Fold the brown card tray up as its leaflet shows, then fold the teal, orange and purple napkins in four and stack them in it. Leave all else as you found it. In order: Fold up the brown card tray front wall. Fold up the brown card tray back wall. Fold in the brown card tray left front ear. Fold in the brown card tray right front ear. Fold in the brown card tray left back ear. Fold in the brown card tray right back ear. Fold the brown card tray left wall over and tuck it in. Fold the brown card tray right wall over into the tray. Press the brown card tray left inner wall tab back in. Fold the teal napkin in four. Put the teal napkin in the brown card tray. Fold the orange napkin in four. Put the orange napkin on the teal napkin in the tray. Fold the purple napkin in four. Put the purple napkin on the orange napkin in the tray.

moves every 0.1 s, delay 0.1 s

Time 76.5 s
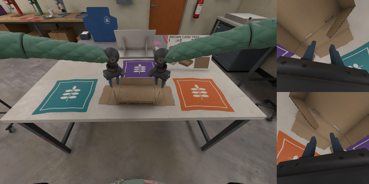C546 R537626389508600500426506567040e637521337 L458625391491600501423494437040e354533336 E500545

R505499517496515499500 L497499517496485501500
R505499517496515499500 L497499518496485501500e515503512
R505500517496516499500 L497499518496485501500
R505500517496516499500 L497499518496484501500
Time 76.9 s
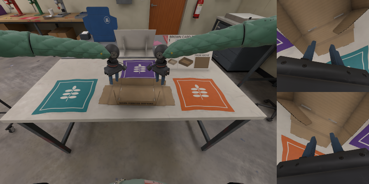C546 R539626397508599491446512584040e634522340 L457626399492599491442488420040e359534340 E500545

R504500517496516500500 L497500517496484501500
R503500518496516500500 L497499518496484501500
R504499517496516499500 L496499518496484501500
R504499517496515499500e486509511 L497500517496485500500
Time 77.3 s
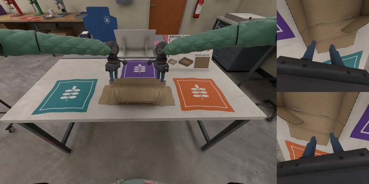C546 R541626404506598483466518592040e632525341 L455626407493598484461482410040e362535342 E500545

R504499517496515500500e486509511 L497500517496485500500
R504500517496515500500 L497499517497485501500
R504501516496515499500 L497500517497485501500
R503503514497514499500 L498503514497486501500
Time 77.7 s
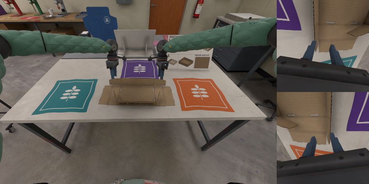C546 R542627412501597476488524596040e629527344 L454627415497597476483476404040e365537345 E500545

R502511505499508500500 L499512504498492501500
R501520496 L500520496
R500524491 L500524492e507516506
R500522492500500500500 L500522492e505513504
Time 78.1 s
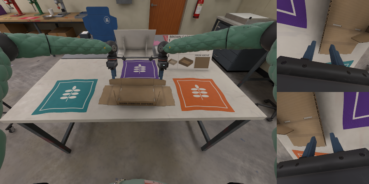C546 R543633415499596473501527596040e627531345 L454633417499596473496473404040e367541346 E500545

R500514495 L500513494e507510505
hold
L500498499
hold
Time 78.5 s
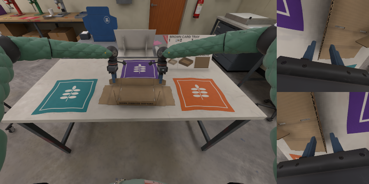C546 R543639413499596472501528596040e627534346 L454639416499596473495473404040e367543346 E500545

hold
hold
R501499500499500500490 L500499500499499500490
R501499501498500500460 L500499501498499500460
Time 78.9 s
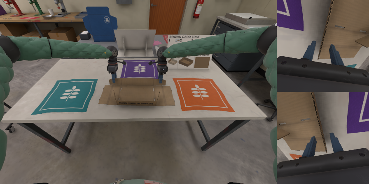C546 R543639413499596473501527596040e627534346 L453639416499596473495473404040e367543347 E500545

hold
hold
hold
hold
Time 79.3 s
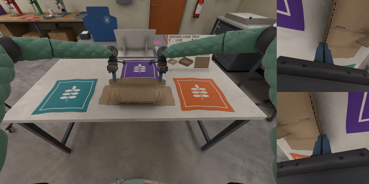C546 R543639414499596471501529596002e627534346 L453639416499596471496471404002e368543347 E500545

hold
R500498498500503499500e492503505 L501498498500498500500
R500498496500506498500e492502505 L500498497500495501500
R499498495500508497500e491500505 L500497495500491502500
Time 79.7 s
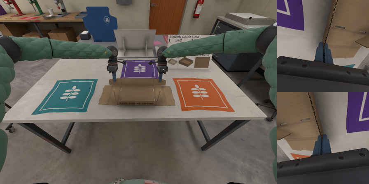C546 R543639413499596471504529596002e626534346 L454639416499596471498471404002e368543347 E500545

R499497494500510497500e493501504 L500497494500489503500
R499497493500513496500 L501496493500487504500
R499497493500515495500 L502496492500485504500
R499497492500516495500 L502496492500484505500
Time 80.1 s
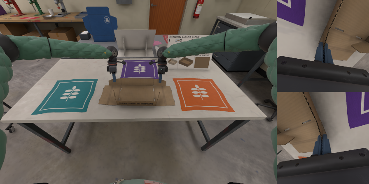C546 R543638411499596471525528593002e626531346 L454638413499596471520472406002e367541346 E500545

R498497492500517495500 L503496493500483505500
R498497493500517494500 L503496492500483505500
R497497493500517494500 L503496492500483505500
R496497492500517494500 L504496492500483505500
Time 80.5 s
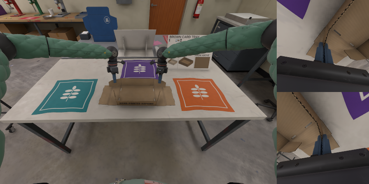C546 R542637408499596471550526583002e626528345 L455637410499596471546474415002e367539346 E500545

R496497492500517494500 L504497493500483505500
R496497492500518494500e493504505 L505497493500482505500e509497505
R495497493499517495500e497511504 L505496493500482505500
R495497494499517495500e495510505 L506496493500482506500
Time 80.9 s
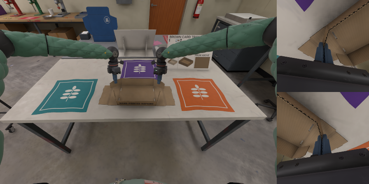C546 R540637405499596471572521566002e626527345 L457636407499596471568479430002e368536346 E500545

R495497494500518494500 L506497494500482505500
R494497494500518494500 L506497495500483505500
R493497495500518495500 L506497495500483505500
R493498495500517495500 L507497495500482505500
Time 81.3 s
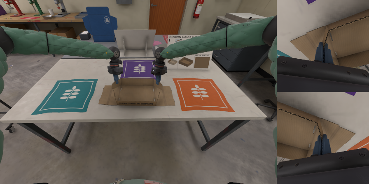C546 R537636403499596471587515547002e625525346 L459636406499596471584485448002e369534346 E500545

R494498496500517495500 L507497495500482505500
R493498496500518495500e492507506 L508497496500482505500
R493498497500518494500e495514506 L508498497500482505500
R493498497500517495500e494512506 L508498497500483505500
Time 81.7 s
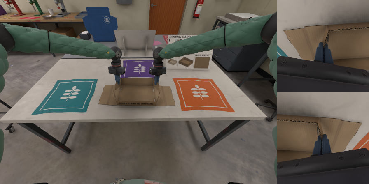C546 R534636402499596471598507519002e623525347 L463636404499596471597493475002e372531347 E500545

R493499498500517495500 L508498497500483505500
R492498498500518495500 L507498498500482505500
R492498499500518495500 L507498499500482505500
R492499499500518495500 L508498499500482505500
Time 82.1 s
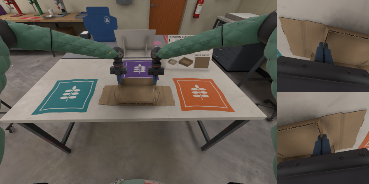C546 R530635402499596471600500496002e621524347 L466635403499596471600500499002e374529348 E500545

R493499500500517495500 L508499499500483505500e516498508
R493499500500517495500e489509508 L508499500501483505500e517498508
R493499501500518495500e493515507 L508498501501482506500
R493499502500518495500e492514507 L508499502500482505500
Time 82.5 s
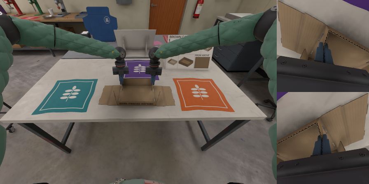C546 R527636402499596471595492470002e617523349 L469636404499596471597508525002e378526350 E500545

R493500502500518495500 L507499502500483505500
R493500502500518495500 L507499502500482505500
R493500503500517495500 L506499502500482505500
R494500503500517495500 L506500503500482505500
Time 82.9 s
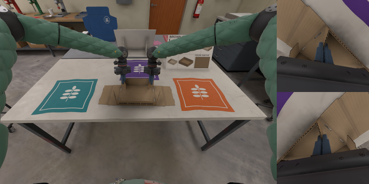C546 R523636404499596471581484444002e613523351 L473636405499596471584517552002e384523352 E500545

R495500504500518495500 L506500504501482505500
R495500504500517495500e489511507 L506500504501484505500e509512507
R496500504500515495500e494519507 L505500503500485504500e504519506
R496500503500513496500e494517506 L504500503500486503500e505516506
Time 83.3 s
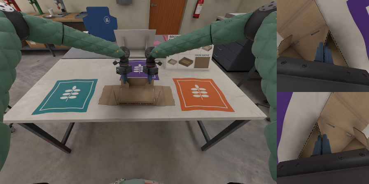C546 R521636406499596471565478427002e611523352 L475636407499596471569522569002e386523353 E500545

R497500503500512497500e491510506 L503499503500488503500
R498499502500509498500 L502498502501492502500
R499499500501506499500 L501498501501495501500
L500499500500497500500
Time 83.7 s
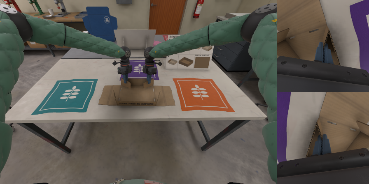C546 R520637407499596471552475418002e609524353 L476637408499596471557524579002e388525354 E500545

R500499499500501500500
L500498499
hold
hold
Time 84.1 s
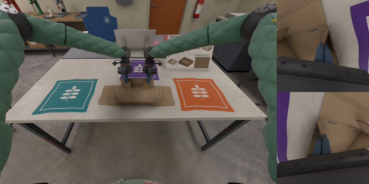C546 R520637407499596471551475418002e609524353 L476637408499596471555525580002e388525354 E500545

R502498497500496502500 L499497497500504498500
R503497496501490503500 L498497495501509497500
R505497494502486504500 L496497494501513495500
R505497493502484505500 L495497493502516495500
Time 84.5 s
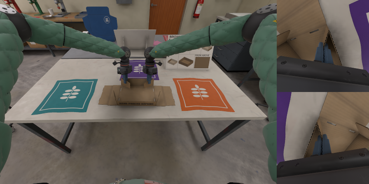C546 R521637406499596472562478425002e611525352 L475637407499596472566522572002e386525353 E500545

R506498492502483505500 L494497493502517495500
R507498493502483505500 L493498493502517495500
R507499493503483505500 L493498494503517495500
R507499494504483504500 L493499494503517495500
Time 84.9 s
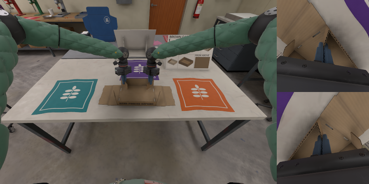C546 R523636403499597475581486443002e617526350 L473636405499597475584514552002e380526351 E500545

R507499494504483504500 L492499494504518495500
R507499494504483504500 L492499494504517496500
R508499494504482504500 L492499495504517496500
R509500495504482503500 L492500495504517496500
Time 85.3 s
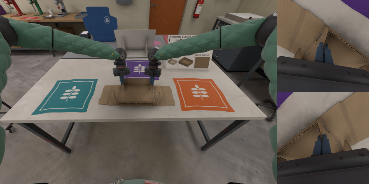C546 R526636401499598480593493464002e621527348 L470636403499598480595507531002e376527349 E500545

R508501496504484503500e504505499 L492500496504516497500e495505498
R507501496505485502500 L493500497505515498500
R508501496505485502500 L493500497506515498500
R507501497505485502500 L493501497505515498500
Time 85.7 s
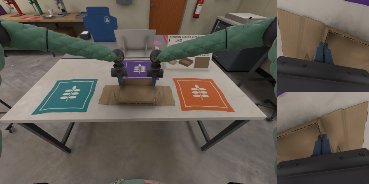C546 R529637400499599487599499488002e626526346 L467637402499599487600501507002e371527346 E500545

R507501497505486501500 L493501498505514498500
R506501498505487501500 L494500498505513499500
R506500498504489501500 L494500498505512499500
R505500498503491500500 L496500499504509499538
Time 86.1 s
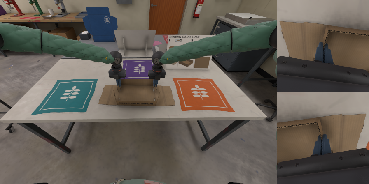C546 R532638400499600494599501510002e630527343 L464638401500600494599499485002e367528344 E500545

R503500499502495500500
L499499499501501500500
hold
hold
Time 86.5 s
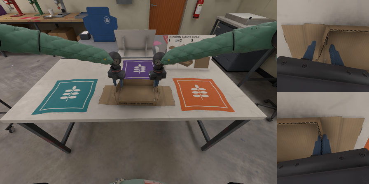C546 R533638400500600497599501517002e631527342 L463638401500600497598499478040e365528343 E500545

hold
R500499499
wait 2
L500487499
L500476500e503492500
L500471500e502490499
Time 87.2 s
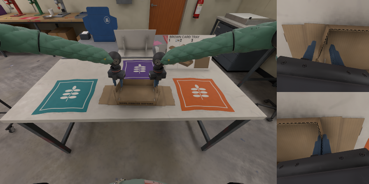C546 R533638399500600497599501516002e631527342 L463636401500600497598499478040e365527342 E500545

L499473499e501493499
R500498499500500501500 L493481496500498497500e491501494
R500497499 L487490491500496493504e481508488
R500496499500500502500 L482495488500496491500
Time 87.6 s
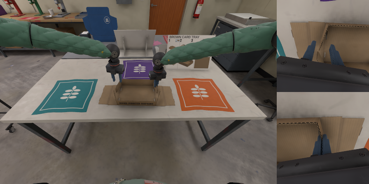C546 R533638399499600496599501516002e631527342 L461626401502600497598498480040e361523339 E500545

R500496499501500503500 L479496488500496491506
R501496499501500503500 L478497487499495491500
R501496499500500503500 L480497487499495490500
R501497499 L480497487500495490500
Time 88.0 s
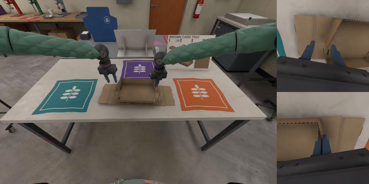C546 R534637400496600497599504516002e634528341 L452625396517598497598482487046e344528325 E500545

R501497499500500502500 L480496488500495491503
L480496488500495491500
L481498488500496490500e478515476
L482502490499497489500e481516478
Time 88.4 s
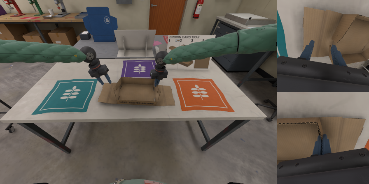C546 R534637400494600497598506516002e635528340 L443624391532595499595468495049e331534312 E500545

L484507494499497489500
L487514497500498488500
L489517499500500488500
L491520499500500489500
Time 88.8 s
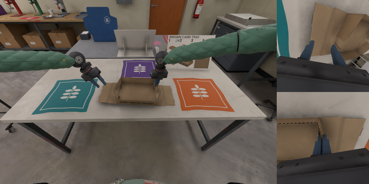C546 R534636400494600497598506516002e636528341 L437627389546589499589454498049e325540305 E500545

L494519499500500491500
L500521499500500494500
L504521499
L504512499
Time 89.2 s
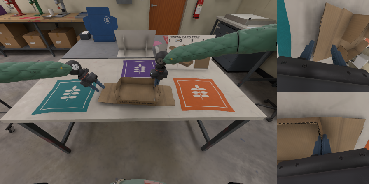C546 R534636400494600497598506516002e636528341 L434637389558582499582442498049e322549301 E500545

L502503499
hold
hold
hold
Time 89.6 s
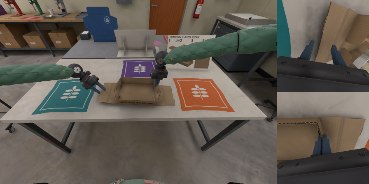C546 R534636400494600497598506516002e636528340 L435640389558582499582442498049e322551302 E500545

hold
L502498499
R502499499
L502498499
hold
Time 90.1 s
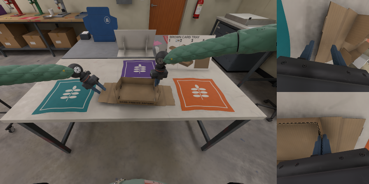C546 R534636400494600496598506516002e636528340 L435640389558582499582442498049e323551302 E500545

hold
hold
L505498499500500497500
L508498499500500494500
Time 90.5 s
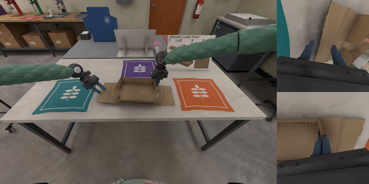C546 R534636400494600497598506516002e636528340 L435640389558581499581442498049e323551302 E500545

L509498499500500493500
L509498499500500492500e502509504
L509498499500500492500
L509497499500500493500
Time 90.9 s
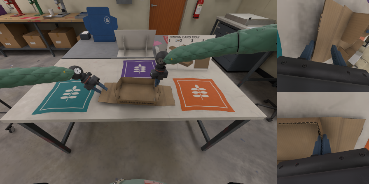C546 R534637400494600497598506516002e636529340 L439640389567574498574433498049e322554302 E500545

L506498499500500496500
hold
hold
R500498499500500501528
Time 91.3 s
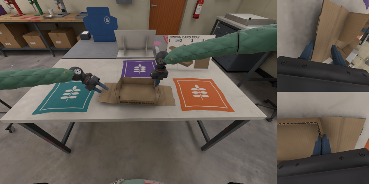C546 R534637400494600497598506516002e636528340 L441640389571571498571429498049e322556302 E500545

hold
hold
hold
hold
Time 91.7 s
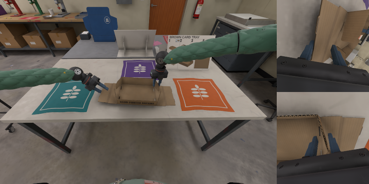C546 R534636400494600496598507516030e636529340 L441640389571571498571429498049e322556302 E500545

hold
hold
hold
R502487499501500500503
R503475499501500500505e498491499
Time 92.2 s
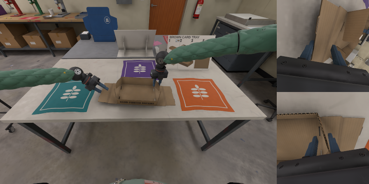C546 R534636400494600496598507516030e636529340 L441640389571571498571429498049e322556302 E500545

R503469499500500500500e499489498
R501473499500499500505e498491499
R498483498501493501500
R494495495502487502505
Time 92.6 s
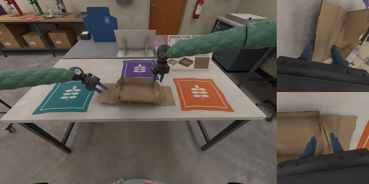C546 R535625400494600497598507517040e638523338 L441640389571571498571429498049e322556302 E500545

R491500494503484502500
R491501494503483502505
R491500493503483503500
R491500493503483503505
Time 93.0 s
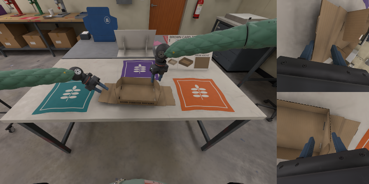C546 R530625398491600499591508542050e638525338 L441640389571571498571429498049e322556302 E500545

R491500494504484502500
R490500494504484502506e494507506
R490500493503484503500e495506505
R491500493503484503505
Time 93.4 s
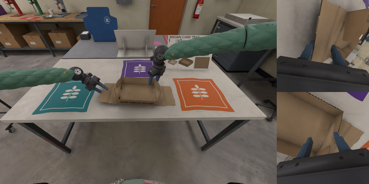C546 R526625396488599502579508561061e638526338 L441640389571571498571429498049e322556302 E500545

R492501493503483503500
R492501493503483502505
R491500494503484502500
R490500494503484503505
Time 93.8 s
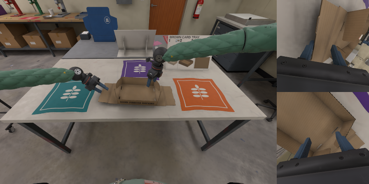C546 R522626393484599503561508579071e638528339 L441640389571571498571429498049e322556302 E500545

R490500493503484503500
R491500493503484502505e495506505
R491500493503484502500e495505505
R491500493503483503505e495508505
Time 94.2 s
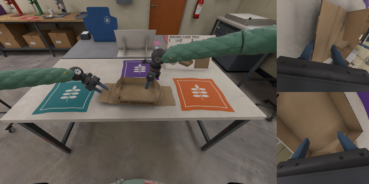C546 R518626391480598503539506592081e638530339 L441640389571571498571429498049e322556302 E500545

R491500493503483503500
R491501493504484502504
R492503493503485502500
R493506494502487502500
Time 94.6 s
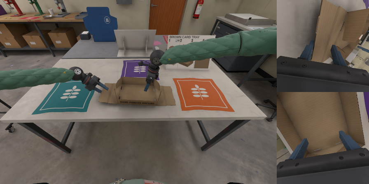C546 R513627388476597502515502599090e637532340 L441640389571571498571429498049e322556302 E500545

R496515496
R499523498501498501500
R501527499
R501526499e493515507
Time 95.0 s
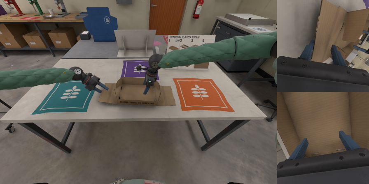C546 R511635387474596501503500600090e636539342 L441640389571571498571429498049e322556302 E500545

R501518499
R501511499
R501507499
R501506499
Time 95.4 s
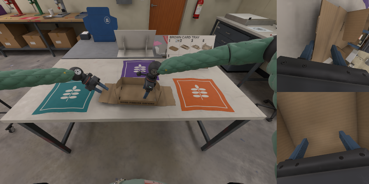C546 R511643387474596501503500600090e635542343 L441640389571571498571429498049e322556302 E500545

R501506499
R501505499
R501504499
R501504499
